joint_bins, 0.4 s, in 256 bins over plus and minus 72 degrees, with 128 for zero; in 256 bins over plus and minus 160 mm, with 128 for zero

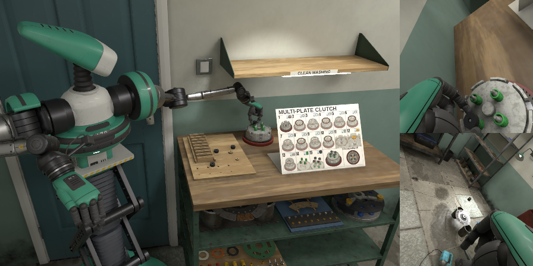R joints 112 71 -98 124 69 -63 48, 485 -202 278, 13 2 -99, 97 21 13, 5, tips 15 32 125, 16 61 126, 7 43 74, -10 40 66, -21 39 59. L joints -43 55 73 62 51 -60 14, 108 870 103, -1 0 -100, -30 -96 1, 13, tips 19 -27 124, 18 -65 125, 7 -45 62, -10 -42 56, -22 -42 51. Torso joints 314. Base. Camera 1076 -390 801, -67 59 -44, 66 75 0

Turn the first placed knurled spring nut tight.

128 128 128 128 128 128 128 13 128 128 128 128 128 128 128 128 128 128 128 128 128 128 128 139 143 106 120 97 98 212 37 126 129 128 127 127 128 128 129 132 128 129 130 128 128 130 128 128 128 128
